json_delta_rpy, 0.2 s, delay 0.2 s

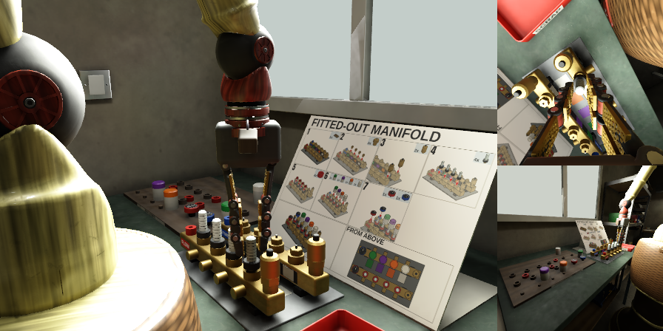R 309 103 967, 0 0 -100, -95 31 0, 22. Base. Camera 104 -442 1215, 34 91 -22, 93 -36 -3

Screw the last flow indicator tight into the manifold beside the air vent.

{"arm": {"position": {"x": 0.7, "y": -0.3, "z": 0.3}, "rotation": {"roll": 0.2, "pitch": 0.2, "yaw": 25.8}}}
